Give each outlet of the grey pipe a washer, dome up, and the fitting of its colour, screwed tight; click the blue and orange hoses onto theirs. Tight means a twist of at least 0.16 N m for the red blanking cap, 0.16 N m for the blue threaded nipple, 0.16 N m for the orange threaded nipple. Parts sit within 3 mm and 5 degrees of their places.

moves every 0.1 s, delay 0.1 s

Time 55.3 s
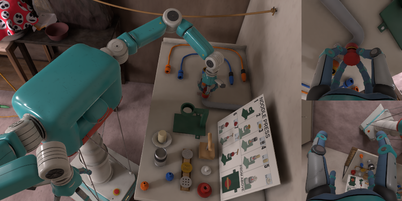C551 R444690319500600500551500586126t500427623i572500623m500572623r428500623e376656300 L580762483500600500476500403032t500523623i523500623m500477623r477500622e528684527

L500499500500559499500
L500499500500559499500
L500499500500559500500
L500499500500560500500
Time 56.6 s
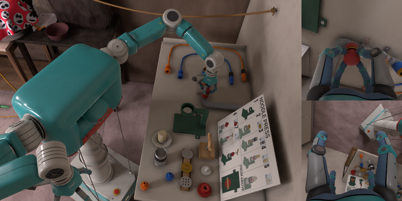C551 R444690319500600500551500586126t500427623i572500623m500572623r428500623e376656300 L580763483500600500414500551032t500523623i523500623m500477623r477500622e528684528

L500498500500497500500t500502500i502500500m500498500r498500500
L499497500500496500500t500503500i503500500m500497500r497500500
L499497500500487500500t500504500i504500500m500496500r496500500
L500497501500475500500t500505500i505500500m500495500r495500500
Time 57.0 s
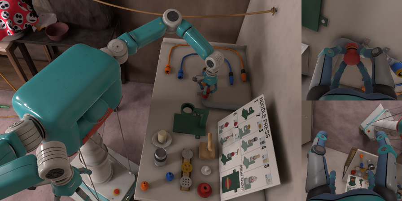C551 R444690319500600500551500586126t500427623i572500623m500572623r428500623e376656300 L580762483500600500412500547038t500526623i526500623m500475623r474500623e528684528

L500498501500461500500
L499499501500450500500
L499499500500446500500e500497499
L499499500499444500500
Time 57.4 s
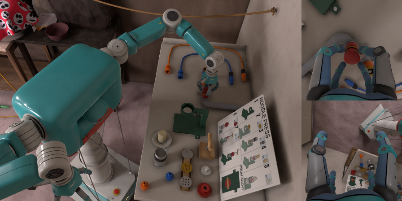C551 R444690319500600500551500586126t500427623i572500623m500572623r428500623e376656300 L580762483500600500400500495047t500530623i530500623m500470623r470500623e528684528

L499499500499444500500
L499499501500444501500
L500499501500444501500
L500498500499444500500e500496499
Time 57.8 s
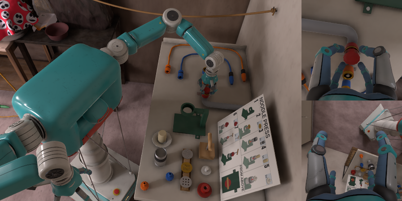C551 R444690319500600500551500586126t500427623i572500623m500572623r428500623e376656300 L580762483500600500437500422048t500531623i530500623m500470623r470500623e528683528

L499498500499444500500
L499499500500444501500
L499500500500444501500
L500499501500444500500
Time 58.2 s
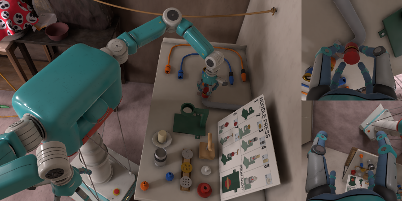C551 R444690319500600500551500586126t500427623i572500623m500572623r428500623e376656300 L580762483500600500516500401048t500531623i530500623m500470623r469500623e528682527

L500498501500444500500
L499498500500444500500e500495498
L499499500500444501500
L500499500500444500500
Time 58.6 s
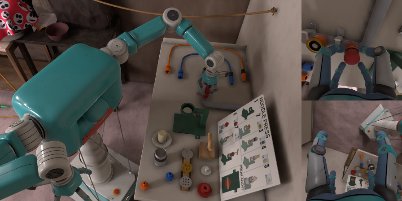C551 R444690319500600500551500586126t500427623i572500623m500572623r428500623e376656300 L580762483500600500584500445048t500531623i530500623m500470623r469500623e528682527

L500499500500444500500
L499498500499444500500
L499498500499443501500
L499498501500444501500
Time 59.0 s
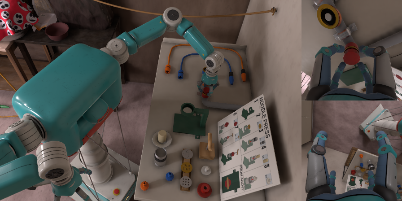C551 R444690319500600500551500586126t500427623i572500623m500572623r428500623e376656300 L580762483500600500597500525048t500531623i530500623m500470623r469500623e528681527

L500499500500444501500e501496497
L500499500500448500500
L499499500500468500500
L499499501500488500500
